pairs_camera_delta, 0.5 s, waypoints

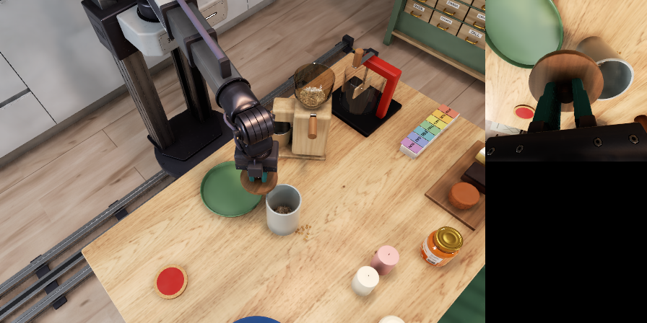R 39 28 896, 8 55 83, 99 6 -14, 19. Camera 954, -8 -55 -83

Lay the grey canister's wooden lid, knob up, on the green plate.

position x=-84 y=-45 z=+43 rotation rx=+1.1 ry=+6.2 rz=+9.6 grip=-19
